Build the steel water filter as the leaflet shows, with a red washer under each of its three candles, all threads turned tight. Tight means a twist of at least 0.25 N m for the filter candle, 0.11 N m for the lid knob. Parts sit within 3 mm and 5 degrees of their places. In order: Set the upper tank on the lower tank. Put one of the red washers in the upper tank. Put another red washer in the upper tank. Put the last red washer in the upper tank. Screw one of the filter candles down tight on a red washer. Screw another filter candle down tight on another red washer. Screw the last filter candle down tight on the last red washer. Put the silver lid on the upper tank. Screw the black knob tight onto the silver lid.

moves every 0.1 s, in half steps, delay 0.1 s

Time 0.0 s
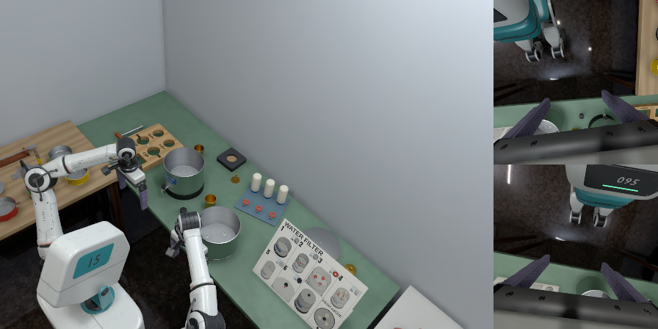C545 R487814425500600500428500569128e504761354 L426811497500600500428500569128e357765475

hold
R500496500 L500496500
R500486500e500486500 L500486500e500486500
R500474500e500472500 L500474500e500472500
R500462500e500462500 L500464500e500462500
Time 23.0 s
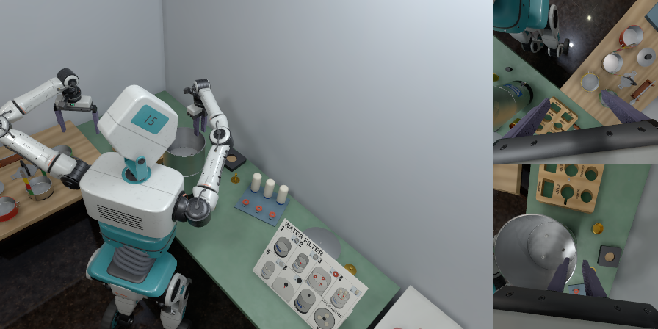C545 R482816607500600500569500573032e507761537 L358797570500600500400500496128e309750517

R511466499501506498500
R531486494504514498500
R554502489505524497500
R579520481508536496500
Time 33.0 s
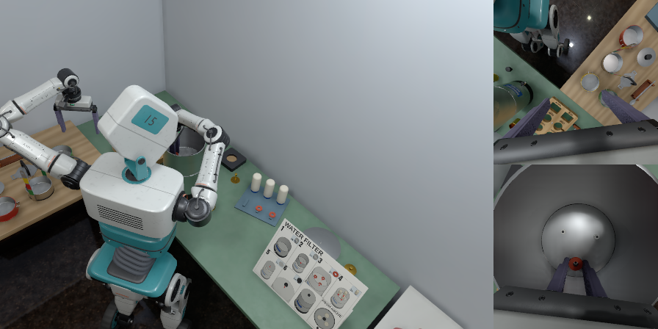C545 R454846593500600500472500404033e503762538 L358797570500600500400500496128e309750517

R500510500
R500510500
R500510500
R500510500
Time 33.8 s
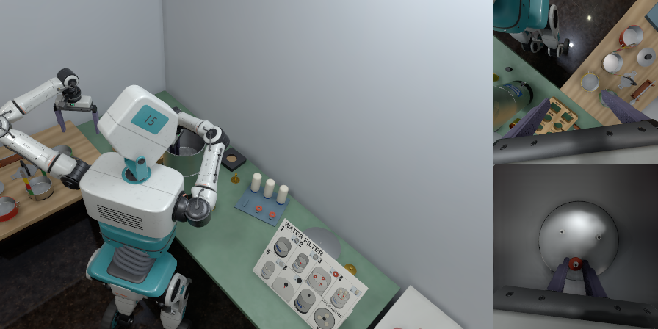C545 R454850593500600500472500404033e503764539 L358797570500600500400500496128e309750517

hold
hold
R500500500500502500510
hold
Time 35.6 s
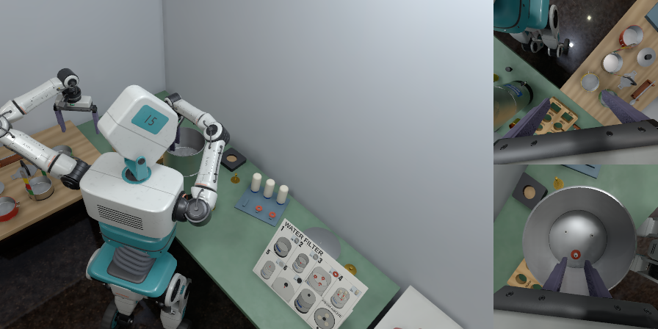C545 R454827593500600500471501404043e502755536 L358797570500600500400500496128e309750517

R508382496498500499500
R515384494498500496500
R526390490498500493500
R540406485496500492500
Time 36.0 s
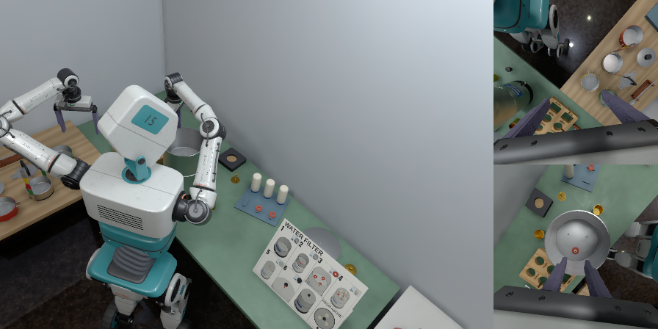C545 R457802592502600500472500404043e499746532 L358797570500600500400500496128e309750517

R553428481496500489500
R567460476496502486500
R579488473495502483500
R590518469494500482500e553482478
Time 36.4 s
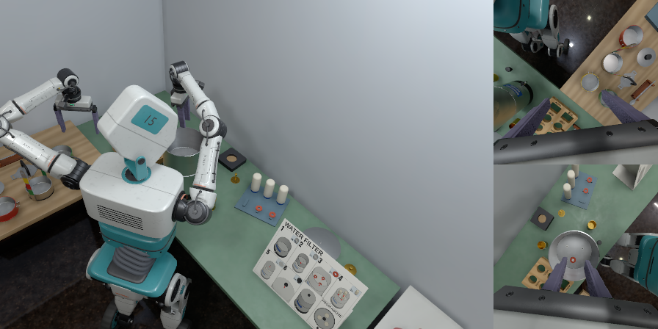C545 R469788587511599497471500404043e499740528 L358797570500600500400500496128e309750517

R598542465492500481500
R598560465493502479500
R593572469495502481503
R588578470494500482500
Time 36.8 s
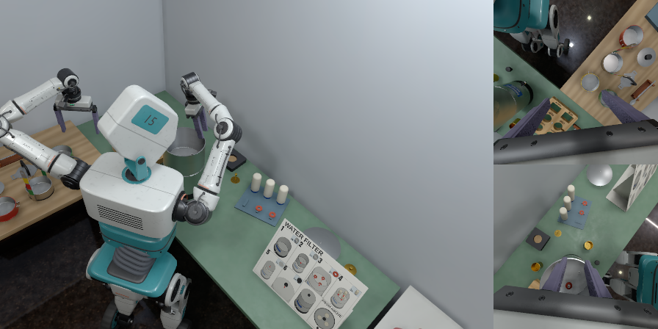C545 R490798580525597492470500404043e512738523 L358797570500600500400500496128e309750517

R583582469492500484504
R579586471494502485500
R578588472495502483500
R577588474495500483500
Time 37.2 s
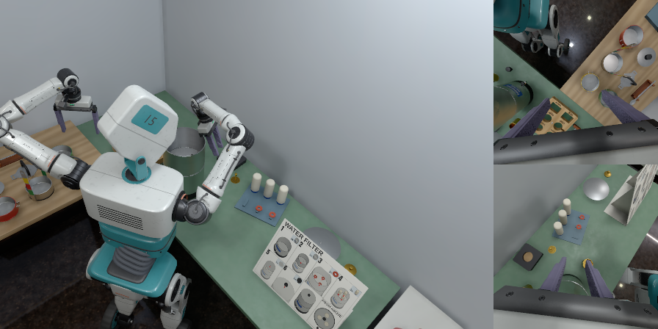C545 R509817573536592488469499405047e524742520 L358797570500600500400500496128e309750517

R574590474496500486500
R573592476496500486500
R571592474496500486500e531544506
R568592475496500486500e538562507
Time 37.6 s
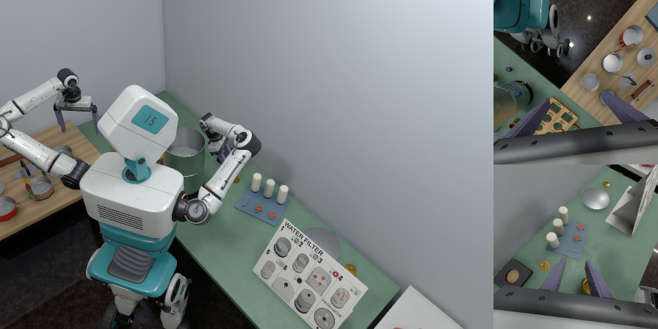C545 R525837568546587485470499405047e532749520 L358797570500600500400500496128e309750517

R567594476496502486500e541574507
R569596478497502488500e540584504
R566594478498500486500e537586498
R563594478497500488500e532588495
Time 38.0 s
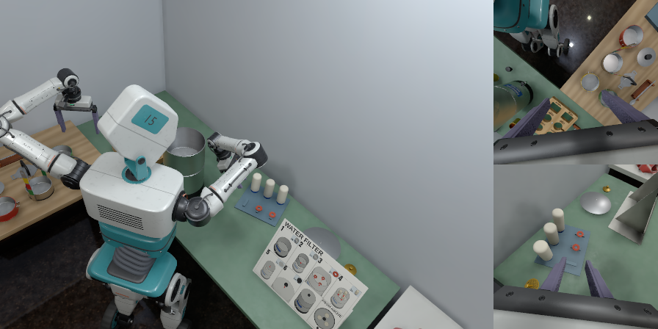C545 R540858563554582481468499405047e540765521 L358797570500600500400500496128e309750517

R562590480497500488500e526586493
R553580481497500488500e515568494
R544566483497500490500e511560493 Le502500501
R531548489e508546493
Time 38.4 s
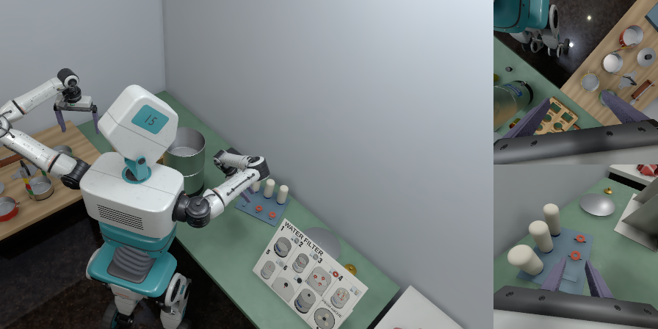C545 R552877558562576479468500405047e545782520 L358797570500600500400500496128e309750517

R521532493500498497500
R510516497
hold
hold
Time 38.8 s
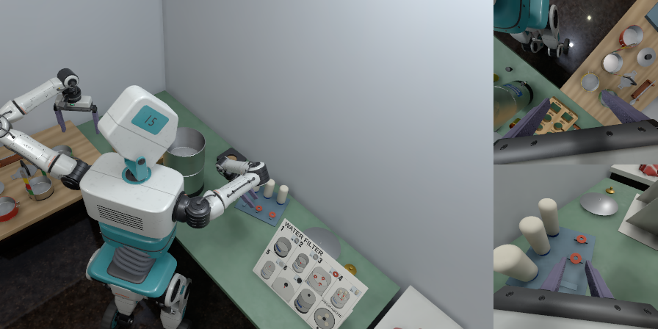C545 R556883557563574479469500405047e547789519 L358797570500600500400500496128e309750517

hold
R506504499505504509500
R510510497508506519500
R515510494511506529500
R517508495512506533500
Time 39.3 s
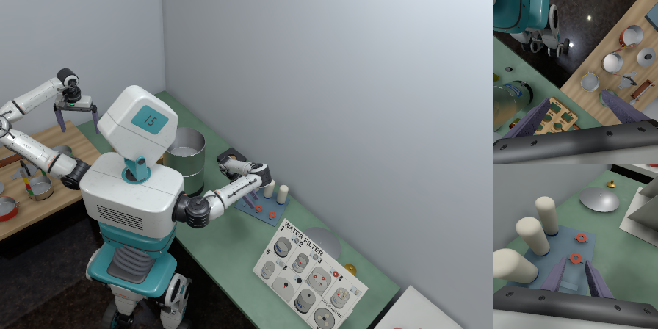C545 R557884557558579480466501406047e550788516 L358797570500600500400500496128e309750517

R515506497512508530500
R512508497510508526500
R511516496508504519500
R511522496504502511500
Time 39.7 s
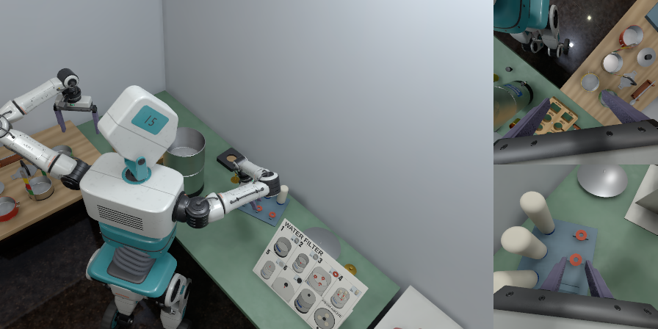C545 R561885556538591485461501408047e558787504 L358797570500600500400500496128e309750517

R511526496
R508526496
R505518497500500500500
hold
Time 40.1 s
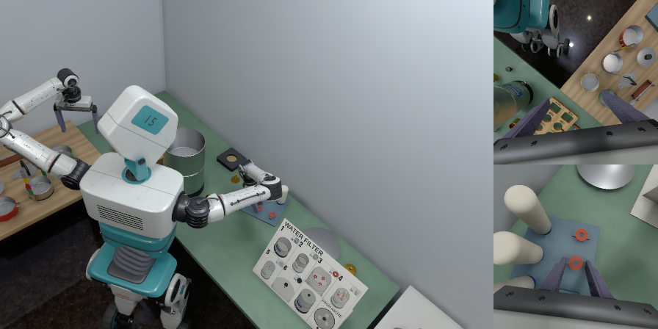C545 R563890555533593486460500408047e559790502 L358797570500600500400500496128e309750517

R503510500500500500480
hold
hold
hold
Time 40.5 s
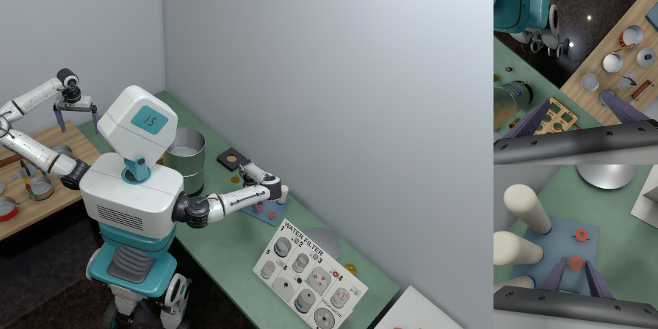C545 R563890555532593486460500408047e559790502 L358797570500600500400500496128e309750517

hold
hold
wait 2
R496490502
R489468504
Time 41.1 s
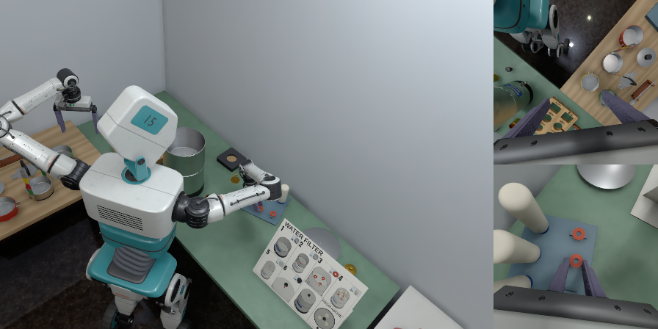C545 R563890555533593486460500408031e559790502 L358797570500600500400500496128e309750517

R477434510e503466500
R467408512e499456502
R464394517e495452506
R461390517497498500500
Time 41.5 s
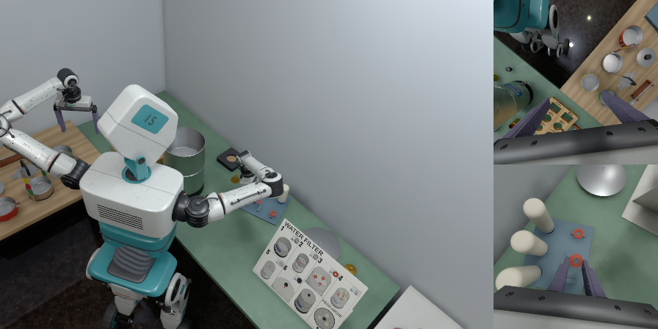C545 R557875557533593487461501408031e560783501 L358797570500600500400500496128e309750518

R455388518495488503500
R448390518491476508500
R440394519487456513500
R433400521485438519500
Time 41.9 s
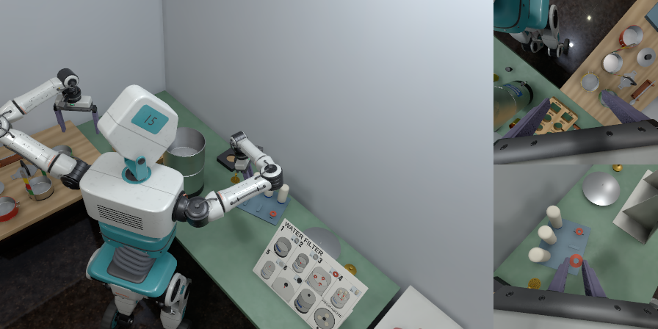C545 R547850561531594487474495404031e558774503 L358797570500600500400500496128e309750518

R426406520484428520500
R420410521484424520500e474462523
R411416522487422520500e469460526
R406422523488422519500
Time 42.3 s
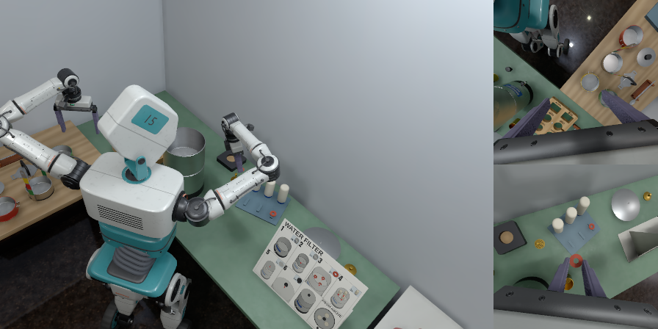C545 R530830566522597491529484406031e553765506 L358797570500600500400500496128e309750518

R401430522491422518500
R397436524491422518500
R393442523494422518500e449464536
R387450523495422516500e444462532
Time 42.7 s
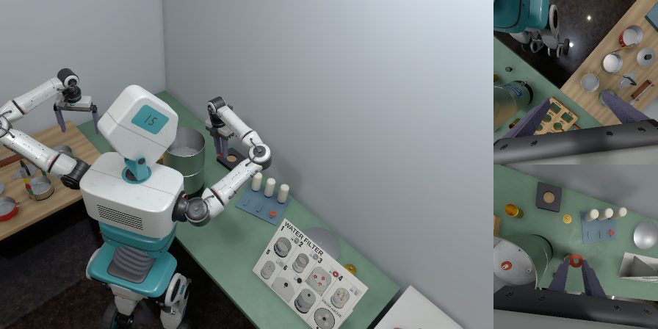C545 R508814571514599494579486440031e545759514 L358797570500600500400500496128e309750517

R383462522498420516500e443478537
R382478524500422516500
R391500521502432514500
R408520517503444510500
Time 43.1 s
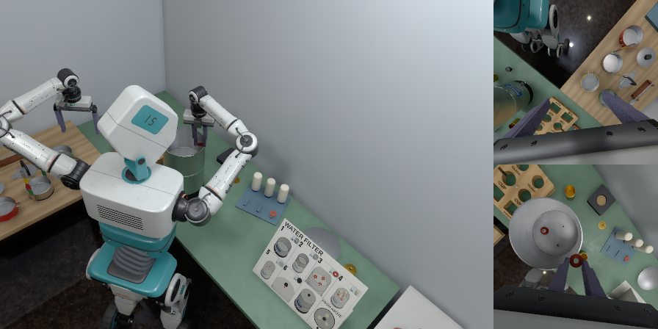C545 R482807575505600498600495495031e532753522 L358797570500600500400500496128e309750517

R432546512502458507500
R454568510501472506500
R477590507502486504500
R492604501
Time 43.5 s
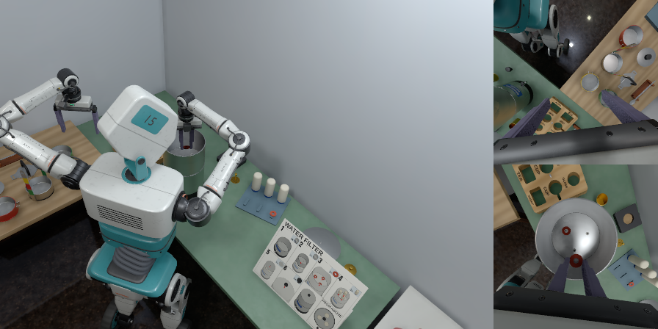C545 R469819578501600499597500523031e525759529 L358797570500600500400500496128e309750517

R498600499
R500584500500500500500
R502562501
R500542500
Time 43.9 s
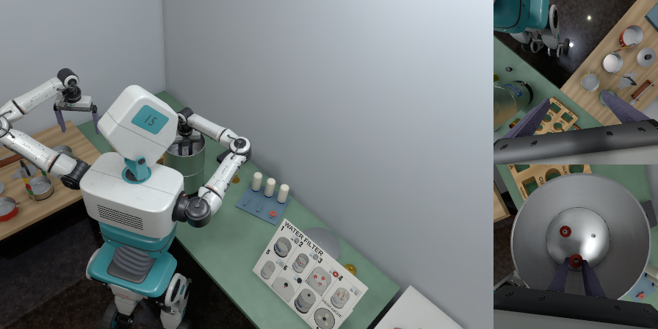C545 R468839578500600500597500524031e527769532 L358797570500600500400500496128e309750517

R501522498
hold
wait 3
R500502497
R501504496
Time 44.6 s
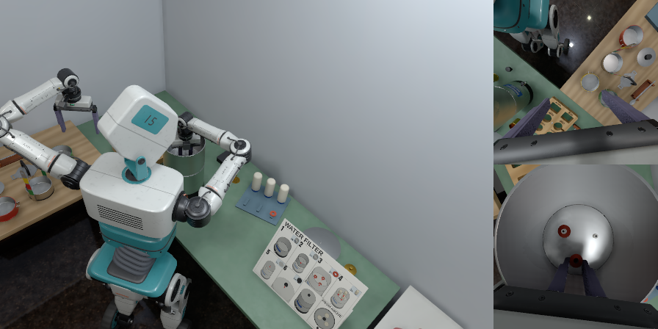C545 R468843578500600500597500524031e528772532 L358797570500600500400500496128e309750517

R502504494499500502500
R501504496
R500506497
R498510499
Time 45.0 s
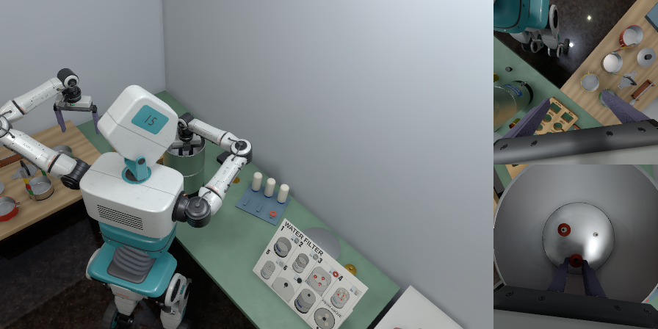C545 R469844577500600500597501524031e529772532 L358797570500600500400500496128e309750517

R500512500
R500510500
R500508500
R500510500
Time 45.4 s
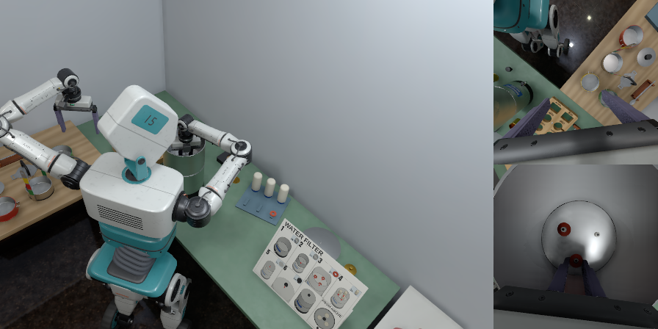C545 R468846577500600499597501524031e529773532 L358797570500600500400500496128e309750517

R500510500
R500510500
R502510501
R500508500
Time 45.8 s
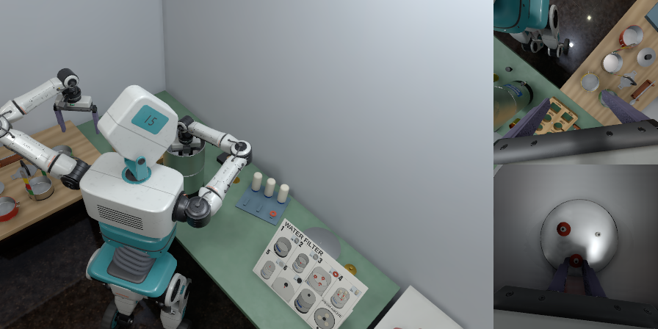C545 R468848577500600500597500524031e529774532 L358797570500600500400500496128e309750517

R500504500
hold
hold
R500500500500500500512
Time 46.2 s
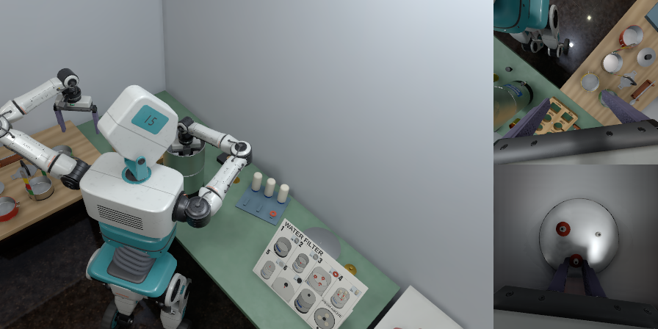C545 R469849577500600500597500524031e529775532 L358797570500600500400500496128e309750517

hold
hold
hold
hold
hold
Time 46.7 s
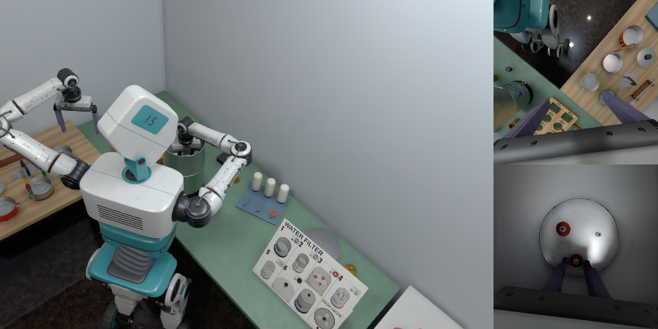C545 R469849577500600500597500524043e529775532 L358797570500600500400500496128e309750517

R500490500
R500472500
R499442502
R500414503e492452494
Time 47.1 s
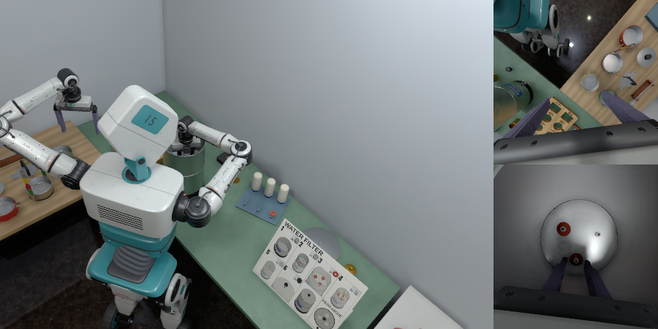C545 R468846577500600500597500524043e529773532 L358797570500600500400500496128e309750517

R501394498
R502384497
R512392497500496500500
R528408494498492499500
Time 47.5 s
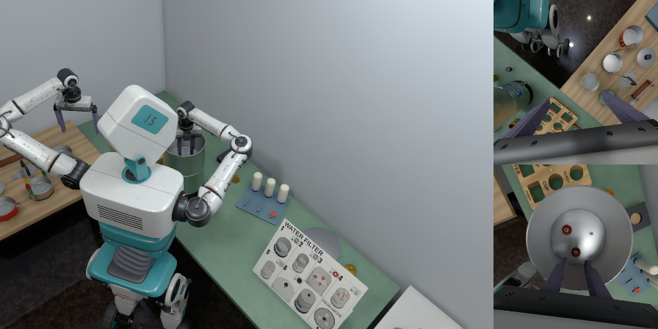C545 R469825577499600500597501524043e527762530 L358797570500600500400500496128e309750517

R552432485498488499500
R577458479500484497500
R597484474498480496500
R609504471497476498500
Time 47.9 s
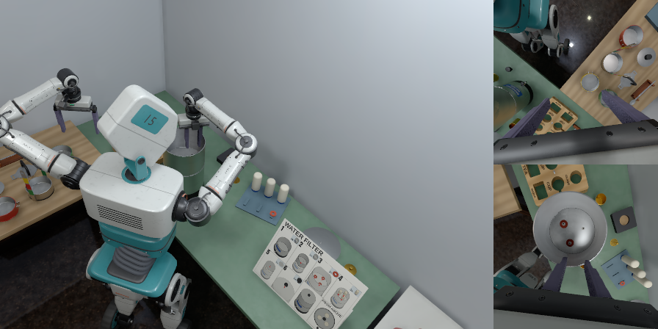C545 R480809574500600500595500532043e533757524 L358797570500600500400500496128e309750518

R616524469497474498500
R614538468497476498500
R612546468497476495503e561530439
R609552471497476495500e554532438
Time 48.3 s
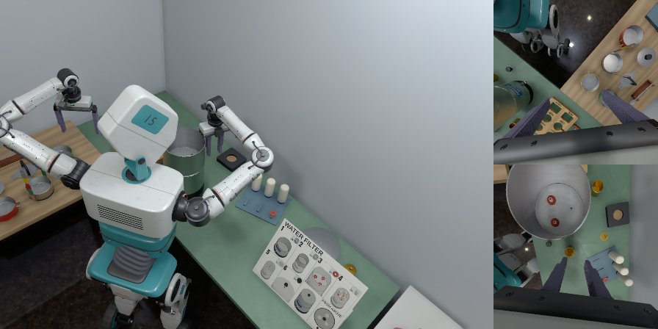C545 R504813567502600499587499549043e549763511 L358797570500600500400500496128e309750518

R606556472497476498504e548538439
R605560470497478498500e544536435
R602564471497478498500
R601566472497478498500
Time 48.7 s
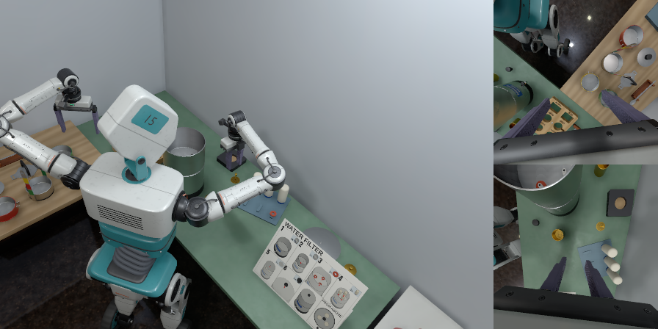C545 R528825561505600497577498564047e560770497 L358797570500600500400500496128e309750517

R599570474497478498500
R597572474498478496500
R595574473498480496500
R592576473497480498500
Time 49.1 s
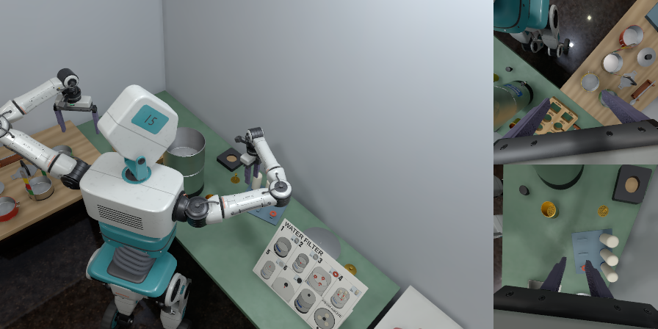C545 R549841555507600496565499576047e566778485 L358797570500600500400500496128e309750517

R591580475497480498500
R587584477498482499500
R576586478498484499500
R563582481500486497500e503516490
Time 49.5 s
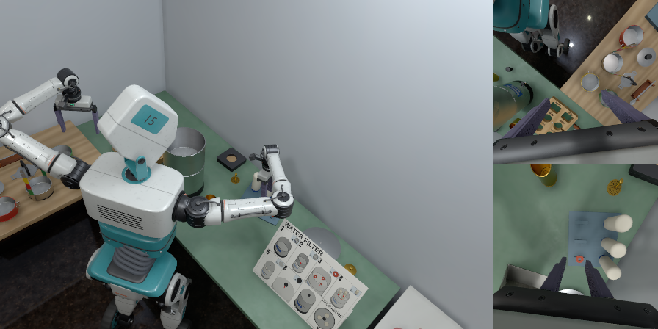C545 R569858549508600495554500584047e568784478 L358797570500600500400500496128e309750517

R544578486500490497500e500512500
R526574493
R511564496
R504548498
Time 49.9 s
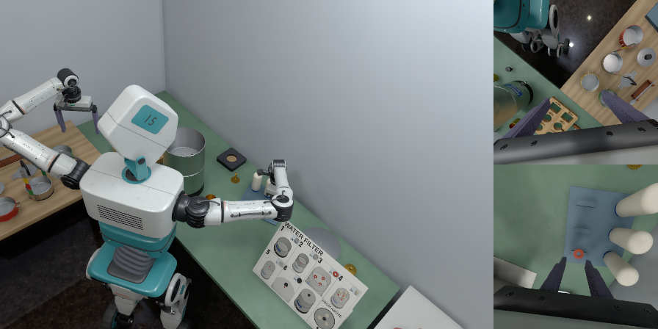C545 R580876546509599495547500588047e568788478 L358797570500600500400500496128e309750517

R503530500
hold
R500502500
hold
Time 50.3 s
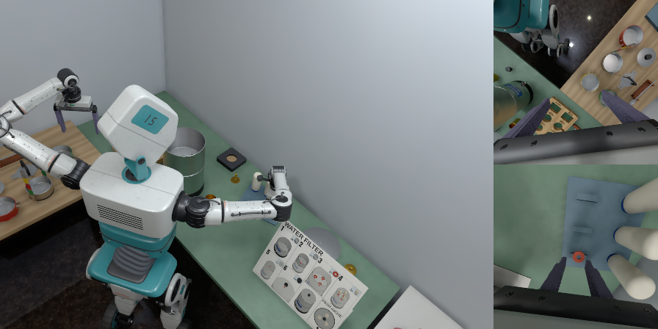C545 R581883546510599495547500588047e567790479 L358797570500600500400500496128e309750517

hold
R499498502499488502500
R499496502498472503500
R499494502498454506500
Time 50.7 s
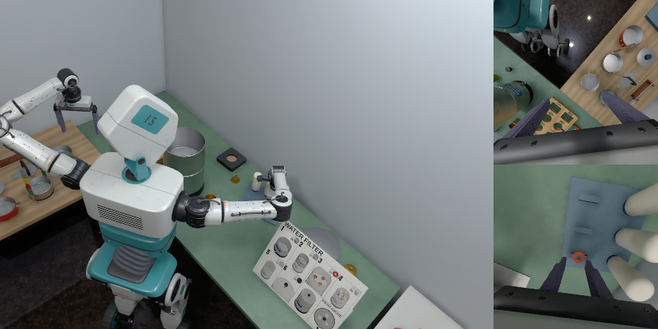C545 R580883546509599495542501591047e567790479 L358797570500600500400500496128e309750518

R500494503498436509500
R500496503498424509500
R499496504498418509500
R499496504499416507500
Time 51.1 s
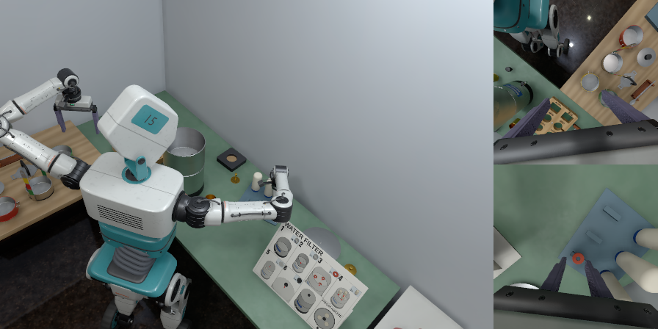C545 R580882546505600497493503600047e567790478 L358797570500600500400500496128e309750517

R502496504499420507500
R502498504501430506500
R499500504502442504500
R500502503500458503500e500494500
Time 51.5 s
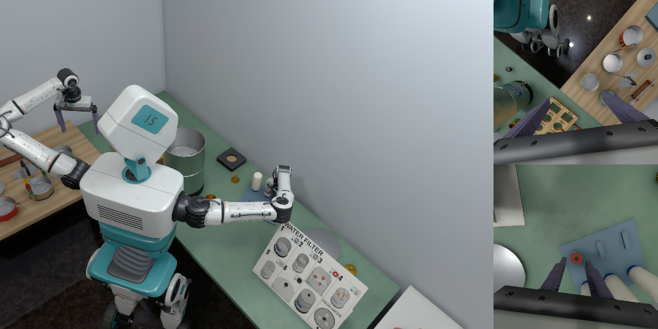C545 R580881547501600499441501580047e567791477 L358797570500600500400500496128e309750517

R500502503500472503500
R500500503502486501500
R500500500500496500500
hold
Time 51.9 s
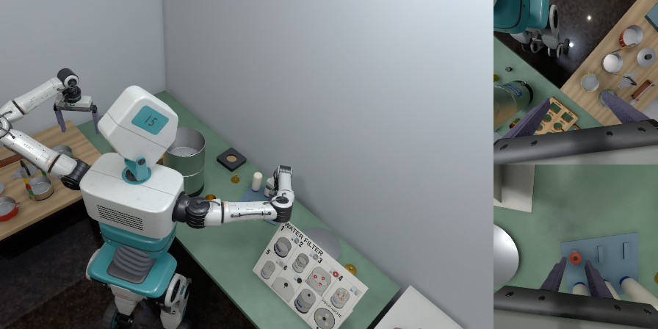C545 R580882548500600500427500568047e567790477 L358797570500600500400500496128e309750517

hold
R500514500
R500528500
R500536500
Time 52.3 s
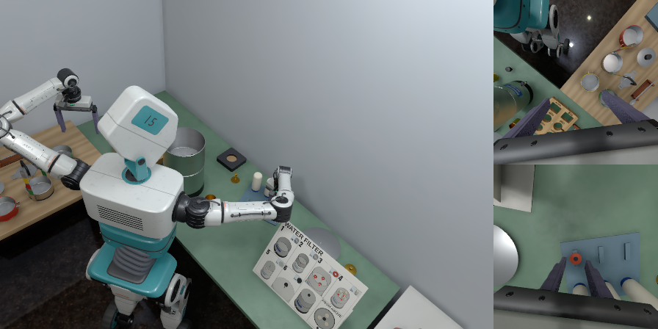C545 R580884548500600500427500568047e567791478 L358797570500600500400500496128e309750517

R500536500
R500532500
R500524500
R500512500
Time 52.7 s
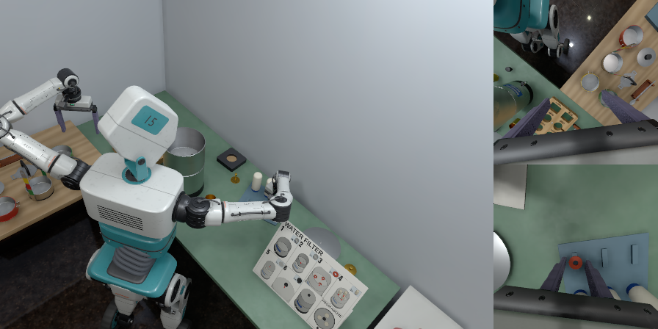C545 R580891548500600500427500568047e567793480 L358797570500600500400500496128e309750517

hold
hold
R500500500500500500481
hold
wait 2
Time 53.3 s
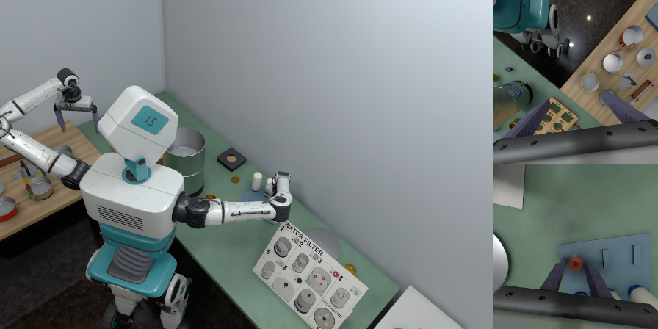C545 R580892548500600500427500569047e567794480 L358797570500600500400500496128e309750517

hold
hold
R500500500500500500495
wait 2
R500480500
R500460500
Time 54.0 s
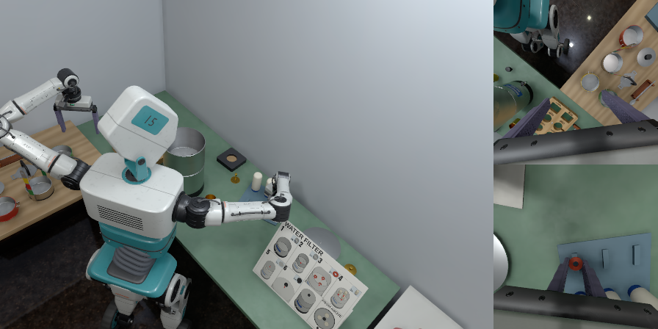C545 R580892548500600500427500568032e567794480 L358797570500600500400500496128e309750517

R501444498
R498438499
R493440502
R484446508
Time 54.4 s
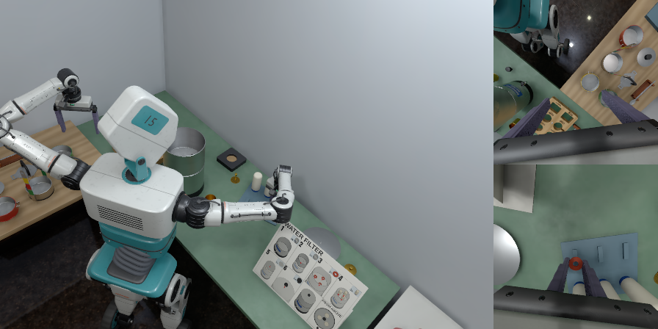C545 R580879548500600500427500569032e568790477 L358797570500600500400500496128e309750517

R464442517
R445432528
R430424534e496476525
R423422536499502502500e494472531
